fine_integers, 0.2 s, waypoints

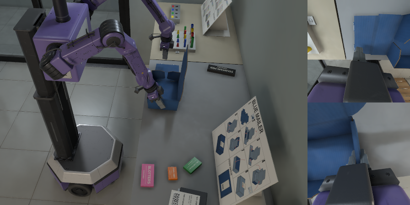R 535 -107 33, 48 -2 -88, -1 -100 2, 14. L 529 261 74, -1 0 -100, -18 -98 0, 0. Base. Camera 552 -1223 1175, -4 70 -71, 100 7 2
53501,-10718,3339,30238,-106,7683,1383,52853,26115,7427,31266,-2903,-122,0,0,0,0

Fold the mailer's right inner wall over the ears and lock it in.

53505,-10691,3221,30013,117,7711,686,53287,28583,6206,31421,909,-86,0,-7,0,-1
